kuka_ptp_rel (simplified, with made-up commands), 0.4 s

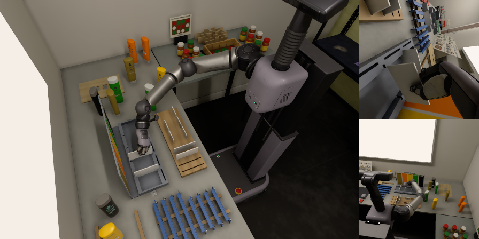R joints 72 31 99 63 -70 -44 -83, 641 -41 63, 44 7 -89, -1 100 8, 0, tips 13 34 104, 21 44 105, 5 45 105, -9 36 47. Torso joints 804. Base. Camera 677 472 955, -24 -55 -80, -92 39 1

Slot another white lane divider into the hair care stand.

PTP_REL {A1 -0.88, A2 0.20, A3 -0.20, A4 0.82, A5 -0.46, A6 1.87, A7 -0.46}
GRIP(0.4)
